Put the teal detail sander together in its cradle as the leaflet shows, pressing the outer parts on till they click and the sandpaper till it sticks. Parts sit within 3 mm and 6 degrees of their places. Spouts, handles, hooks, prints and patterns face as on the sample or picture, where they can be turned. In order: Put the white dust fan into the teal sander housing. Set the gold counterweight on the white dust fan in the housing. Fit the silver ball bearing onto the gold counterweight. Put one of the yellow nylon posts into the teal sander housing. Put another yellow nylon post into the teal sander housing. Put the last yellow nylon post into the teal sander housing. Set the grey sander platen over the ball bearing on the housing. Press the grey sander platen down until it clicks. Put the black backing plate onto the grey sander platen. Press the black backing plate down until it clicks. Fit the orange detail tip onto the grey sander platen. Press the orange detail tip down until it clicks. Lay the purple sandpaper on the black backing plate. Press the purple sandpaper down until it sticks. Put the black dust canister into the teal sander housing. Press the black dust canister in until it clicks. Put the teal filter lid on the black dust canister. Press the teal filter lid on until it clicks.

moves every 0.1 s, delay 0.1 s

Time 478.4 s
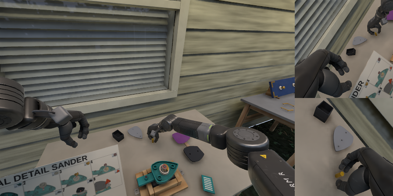C528 R513649385500600500436500577023t515528624i524566625m506566625r490540566l478539560e578576310 L448576319500600500483500401019t515470624i524437625m507436625r490459566l479461560e374552265

hold
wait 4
R501498500
hold
R501498499
hold
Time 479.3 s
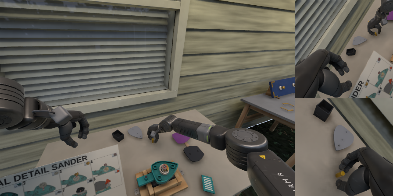C528 R513649385500600500436500577023t515528624i524566625m506566625r490540566l478539560e578577310 L448576319500600500483500401019t515470624i524437625m507436625r490459566l479461560e374552265

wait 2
Rt500506500i500495500m500495500
hold
Ri500495500
Rt500505500i500494500m500495500
Rt500504500i500495500m500495500
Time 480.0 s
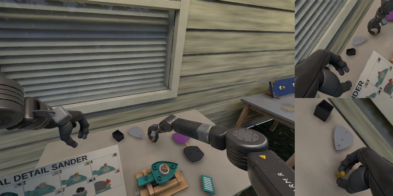C528 R514649385500600500436500577013t515533624i524561626m506561625r490540566l478539560e578577310 L448576319500600500483500401019t515470624i524437625m507436625r490459566l479461560e374552265

Rt500505500i500494500m500495500
Rt500505500i500494500m500495500
Rt500500499i500499500m500495500
Rt500504498i499497498m500499499
Rt501511496i499495497m500497497r500500498l501500498
